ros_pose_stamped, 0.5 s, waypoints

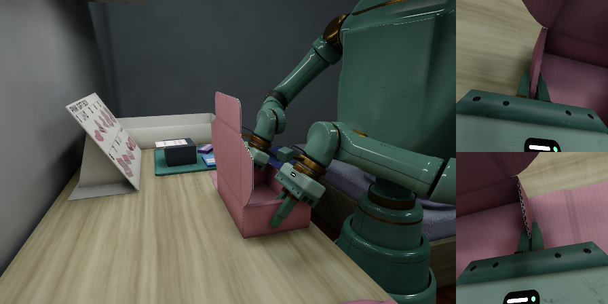R 450 -125 19, 48 0 -88, 0 -100 0, 3. L 444 112 35, 58 0 -82, 1 -100 0, 11. Base. Camera 672 586 355, -25 -92 -30, -97 26 -1
right_pose: {position: {x: 0.4504, y: -0.1250, z: 0.0192}, orientation: {x: -0.969, y: 0.001, z: -0.246, w: 0.000}}
right_gripper: {position: 0.0026}
left_pose: {position: {x: 0.4438, y: 0.1119, z: 0.0349}, orientation: {x: 0.953, y: 0.006, z: 0.302, w: 0.000}}
left_gripper: {position: 0.0105}
base: {forward: 0.0000, left: 0.0000, turn_left: 0.000}

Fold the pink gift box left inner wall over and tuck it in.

right_pose: {position: {x: 0.4488, y: -0.1222, z: 0.0122}, orientation: {x: -0.970, y: -0.002, z: -0.242, w: 0.005}}
right_gripper: {position: 0.0000}
left_pose: {position: {x: 0.4455, y: 0.1138, z: 0.0201}, orientation: {x: 0.953, y: 0.009, z: 0.302, w: -0.001}}
left_gripper: {position: 0.0059}
base: {forward: 0.0000, left: 0.0001, turn_left: 0.000}
